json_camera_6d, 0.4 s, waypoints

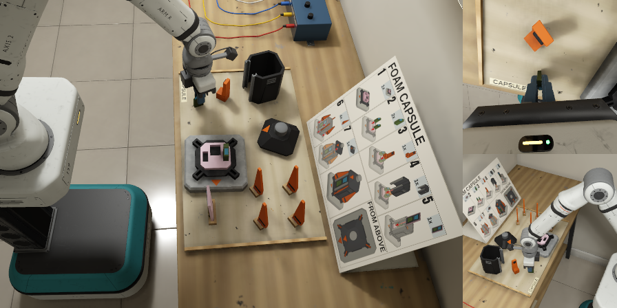R -88 -157 1073, -5 48 87, 43 80 -42, 7. Base. Camera 911, 4 -48 -87
{"arm": {"position": [-0.088, -0.157, 1.073], "rotation": [0.900, -0.358, 0.249, 0.434, 0.798, -0.418], "gripper": 0.007}, "base": [0.000, 0.000, 0.000]}

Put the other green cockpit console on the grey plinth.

{"arm": {"position": [-0.085, -0.171, 1.035], "rotation": [0.884, -0.386, 0.264, 0.465, 0.785, -0.409], "gripper": 0.000}, "base": [0.000, 0.000, 0.000]}
